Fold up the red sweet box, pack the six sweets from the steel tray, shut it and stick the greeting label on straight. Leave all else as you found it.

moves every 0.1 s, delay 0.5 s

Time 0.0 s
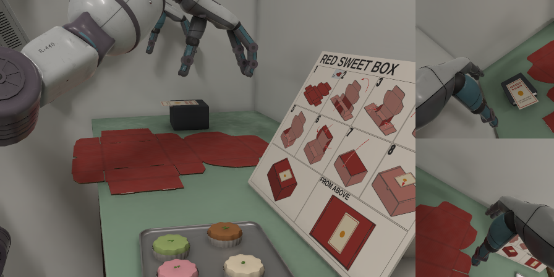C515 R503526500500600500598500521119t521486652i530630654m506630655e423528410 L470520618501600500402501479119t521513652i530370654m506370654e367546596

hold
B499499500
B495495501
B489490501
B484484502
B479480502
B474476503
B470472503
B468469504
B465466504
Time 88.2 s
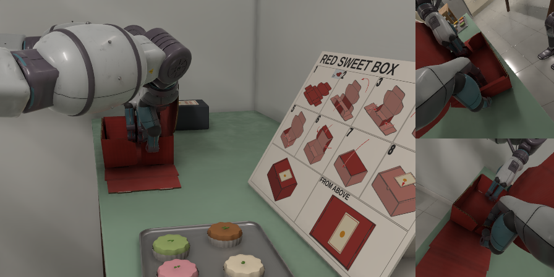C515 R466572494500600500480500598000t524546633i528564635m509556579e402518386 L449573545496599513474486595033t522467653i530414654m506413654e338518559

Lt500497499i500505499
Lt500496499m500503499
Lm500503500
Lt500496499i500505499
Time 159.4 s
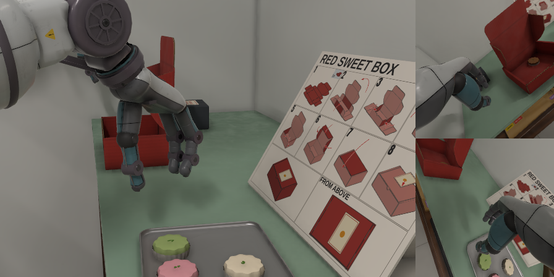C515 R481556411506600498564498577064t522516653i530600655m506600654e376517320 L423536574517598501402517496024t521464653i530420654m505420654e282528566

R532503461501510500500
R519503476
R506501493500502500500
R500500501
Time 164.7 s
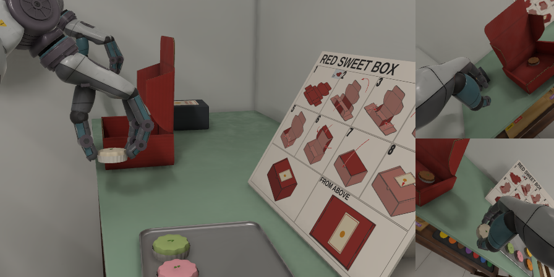C515 R454554441505599490595499532045t522525653i530590655m506590655e368537346 L423536574517598501402517496024t521464653i530420654m505420654e282528566

R488500547e505502547
R501501550499501500500e510497547
R511503550e513493547
R518503549e514490545
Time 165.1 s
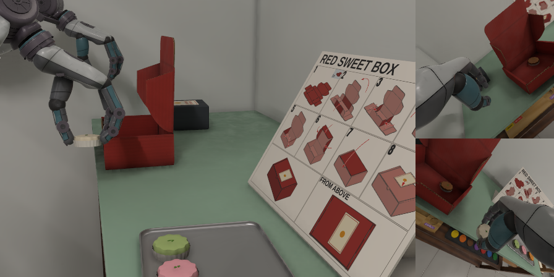C515 R439552459505599487597499525045t522525653i530590655m506590655e367543363 L423536574517598501402517496024t521464653i530420654m505420654e282528566

R524505543e514488538
R530507534
R533514523
R533522514
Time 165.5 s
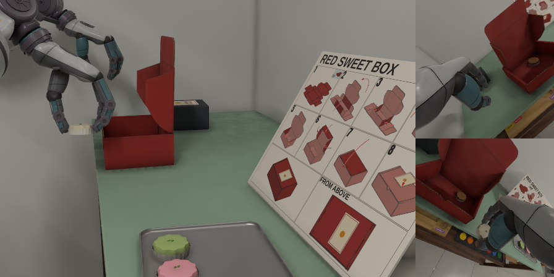C515 R433552479504599484598499521045t522525653i530590655m506590655e369544382 L423536574517598501402517496024t521464653i530420654m505420654e282528566

R528529507
R521532504
R512531501
R505527499t499508499i499494499e497503495
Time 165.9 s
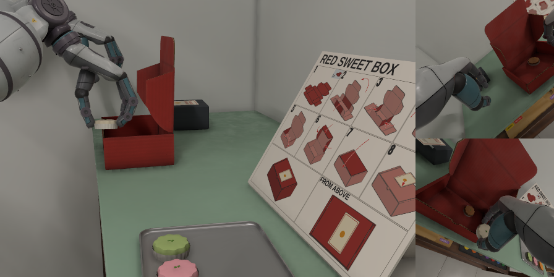C515 R442554497503599483598500521045t522525653i530590655m506590655e375539400 L423536574517598501402517496024t521464653i530420654m505420654e282528566

R501522499e497503494
R501517499
R500510499
hold
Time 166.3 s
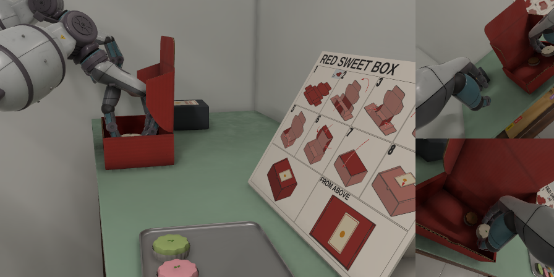C515 R454565502503599483598500521045t522525653i530590655m506590655e377537404 L423537574517598501402517496024t521464653i530420654m505420654e282528566

hold
hold
Rt501507499i500497499m500498499
Rt500502500i500499500m500499500
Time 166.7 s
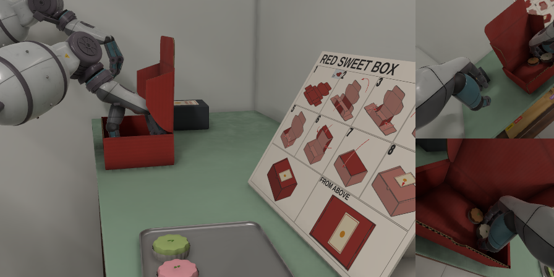C515 R456574502504599484598499521045t520524653i530589655m506590655e376538403 L423536574517598501402517496024t521464653i530420654m505420654e282528566

Rt500499500i500501500m500501500
hold
Rt500499500i500501500m500501500
Rt500499500i500502500m500501500
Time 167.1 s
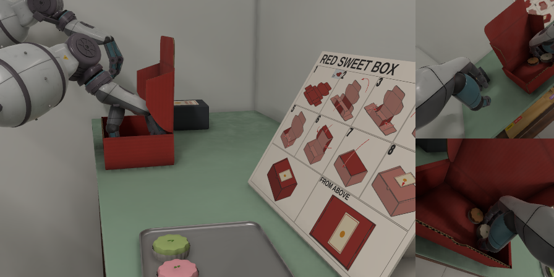C515 R456575502505599485598498521045t520524653i529589654m506590655e375538403 L423537574517598501402517496024t521464653i530420654m505420654e282528566

Rt500496500i500504501m500503500
Rt501495500i500506501m500504500
Rt501495500i500507501
Ri501507501m500501500
